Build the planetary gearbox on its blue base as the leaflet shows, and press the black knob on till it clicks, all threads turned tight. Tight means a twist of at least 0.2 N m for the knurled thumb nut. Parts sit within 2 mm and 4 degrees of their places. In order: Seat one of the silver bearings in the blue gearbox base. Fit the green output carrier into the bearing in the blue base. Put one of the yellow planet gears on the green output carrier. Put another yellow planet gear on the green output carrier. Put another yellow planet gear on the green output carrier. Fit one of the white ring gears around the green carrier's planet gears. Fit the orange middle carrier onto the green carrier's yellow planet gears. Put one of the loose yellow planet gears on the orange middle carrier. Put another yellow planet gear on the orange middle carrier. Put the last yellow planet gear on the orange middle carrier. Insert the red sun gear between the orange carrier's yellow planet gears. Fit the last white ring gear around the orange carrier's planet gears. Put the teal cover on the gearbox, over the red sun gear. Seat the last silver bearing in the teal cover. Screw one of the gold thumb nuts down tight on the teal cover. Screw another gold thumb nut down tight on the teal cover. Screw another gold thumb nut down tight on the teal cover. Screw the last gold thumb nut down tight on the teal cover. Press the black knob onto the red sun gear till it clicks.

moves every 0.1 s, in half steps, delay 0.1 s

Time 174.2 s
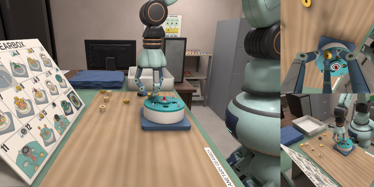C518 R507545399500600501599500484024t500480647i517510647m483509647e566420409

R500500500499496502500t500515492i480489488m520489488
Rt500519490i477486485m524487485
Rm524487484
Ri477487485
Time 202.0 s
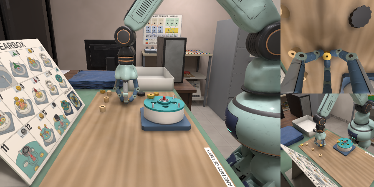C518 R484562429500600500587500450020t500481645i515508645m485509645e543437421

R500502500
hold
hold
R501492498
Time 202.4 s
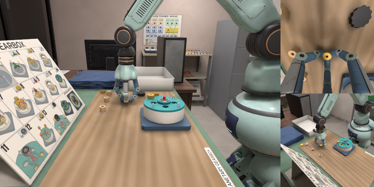C518 R484563429500600500587500450020t500481645i515509645m485509645e543437421

R501482498500498500500
R502464496500494500500
R506448492500490500500
R522434475500484500500
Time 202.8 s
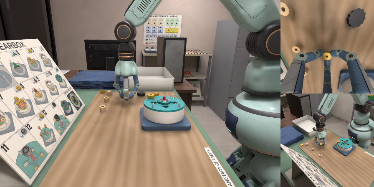C518 R484557429500600500588500453020t500481646i515509645m485509645e545435421

R538426459500478500500
R550432443500474500500
R558448433501472498500
R562462429499470497500
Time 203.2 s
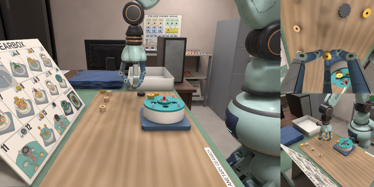C518 R493543419499600500595501468020t500481646i515509645m485509645e558425416

R567470424498468499500
R570478424498468499500
R568484423499470497500
R569490421499470497500
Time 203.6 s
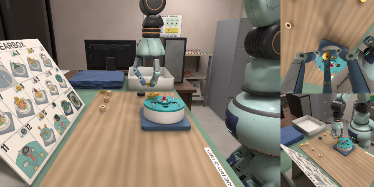C518 R508537403499600500600501491020t500481646i515509645m485509645e571417412

R569498421498472499500
R570506424498474499500
R564514430498478499500
R545524449498484499500
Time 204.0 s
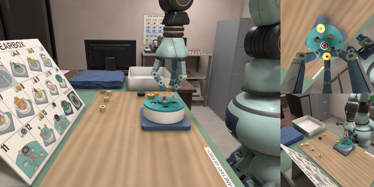C518 R523537386499600501599501512020t500481646i515509645m485509645e580414409

R525528470498488499500
R512520486
hold
R500500500498500499500
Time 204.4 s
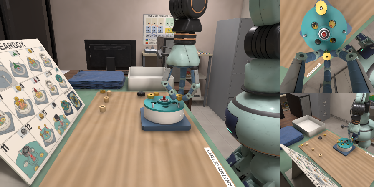C518 R528541380499600500598501519020t500481646i515509645m485509645e580414407

R500500500
hold
hold
R498502499
R499504497
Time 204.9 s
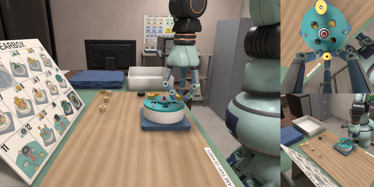C518 R528541380500600500598500519020t500481646i515509645m485509645e580414407

R499506497t500509496i491494495m508493495
R498508499
R500508500
R500508500
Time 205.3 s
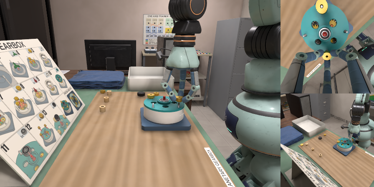C518 R527543380500600500598500519020t500481645i515508645m485509645e578415406

R500508500
R500508500
R500508500
R502508501
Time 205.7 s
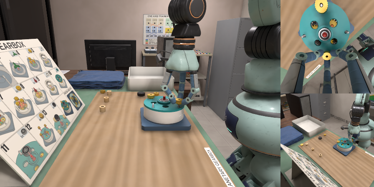C518 R527545380500600500598500519020t500481645i515508645m485508645e576415405

R502508501
R500506500
R500506500
R500506500
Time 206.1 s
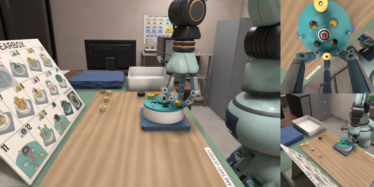C518 R527546380500600500598500519020t500481645i515508645m485508645e576416405

hold
R500500500
Ri491496496m509494496
hold
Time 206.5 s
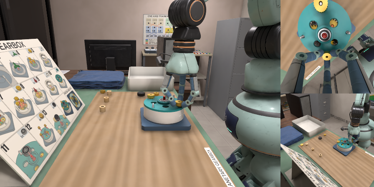C518 R527546380500600500598500519020t500481645i515508644m485508645e576416405

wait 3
R500500500500550500500
R501500498501598498500t500514493i485491492m516490491
R501500498501616498500t500517491i481489488m520487487
R500500500500616500500i480489488
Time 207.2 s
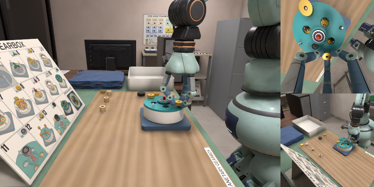C518 R527546380500600500599500483020t500481645i515508644m485509645e576416405

R500500500500618500500
R500500500500618500500
R500500500501620498500i480490488
R498500499501620498500
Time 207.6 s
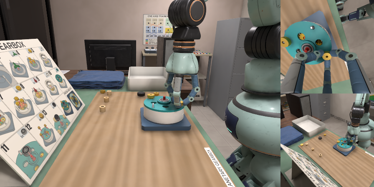C518 R527546380500600500551500414019t500482645i515508644m486509645e575416405

R498500499500618500500
R500500500500618500500
R500500500500618500500
R499500502500618500500
